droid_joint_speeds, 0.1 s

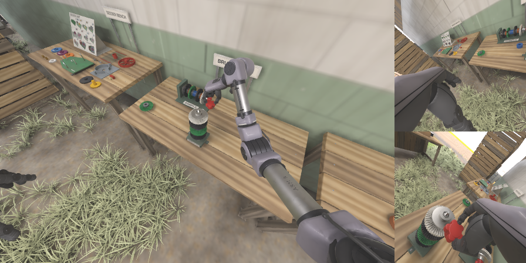R joints 55 19 77 43 -104 -36, 652 -335 308, 2 1 -100, 72 70 2, 15, tips 14 26 124, 22 67 125, 5 45 63, -12 43 56, -28 40 51. L joints 0 142 119 -62 34 -148, 431 291 461, 0 0 -100, -100 0 0, 96, tips 15 12 123, 26 -105 124, 5 -106 125, -16 -106 122, -40 -102 103. Torso joints 419. Base. Head -27 55. Camera 224 -33 781, 51 -26 -82, -46 -89 0

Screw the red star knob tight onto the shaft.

[0.09, -0.36, -0.10, -0.30, 0.03, -0.03, 1.00, 0.000, 0.000, 0.000, 0.000, 0.000, 0.000, 0.000, 0.000, 0.000, 0.000, 0.000, 0.000, 0.000, 0.000, 0.000, -0.01, 0.02, 0.00, 0.01, -0.02, 0.00, 0.00, 0.000, 0.000, 0.000, 0.000, 0.000, 0.000, 0.000, 0.000, 0.000, 0.000, 0.000, 0.000, 0.000, 0.000, 0.000, 0.000, 0.000, 0.000, 0.00, 0.00, 0.00]
